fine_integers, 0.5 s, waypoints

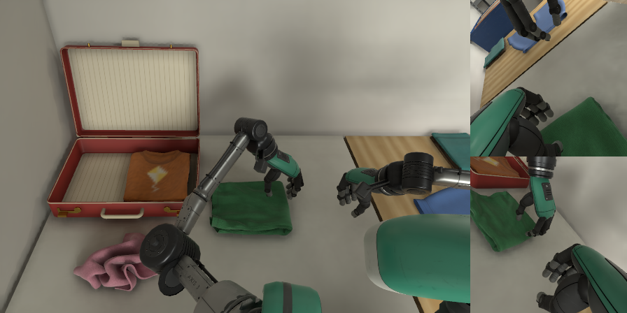R 487 58 136, 1 0 -100, 85 53 1, 24, tips 15 28 124, 21 67 126, 4 66 125, -13 67 122, -27 69 110. L 563 220 70, -1 7 -100, -20 98 7, 40, tips 15 -19 124, 21 -74 126, 4 -74 126, -12 -75 122, -27 -77 109. Base. Camera -128 254 769, 76 10 -65, 16 -99 4
48722,5772,13627,15249,27405,112,2360,1491,2763,12417,2097,6651,12558,408,6595,12505,-1255,6667,12154,-2711,6851,10957,56316,22036,7037,3179,-31188,-1074,3999,1511,-1920,12419,2097,-7415,12573,424,-7422,12563,-1240,-7457,12153,-2708,-7705,10887,0,0,0

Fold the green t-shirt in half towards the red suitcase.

48720,5785,13626,15249,27409,114,2404,1467,2708,12464,2094,6656,12556,410,6600,12502,-1251,6646,12151,-2709,6806,10958,56667,20808,2617,3194,-31206,-1047,4014,1522,-1894,12501,2094,-7421,12570,427,-7428,12559,-1237,-7463,12149,-2702,-7724,10886,19,14,-5
